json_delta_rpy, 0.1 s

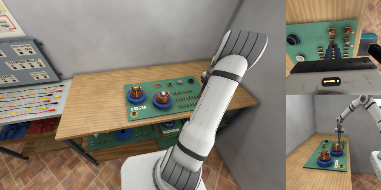R 499 -382 88, 0 0 -100, -100 -4 0, 6. Base. Camera 2 136 680, 66 -11 -74, -17 -99 0

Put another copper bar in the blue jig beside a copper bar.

{"arm": {"position": {"x": 1.3, "y": 9.1, "z": 17.2}, "rotation": {"roll": 0.5, "pitch": -0.1, "yaw": 6.5}, "grip": 0.00}}
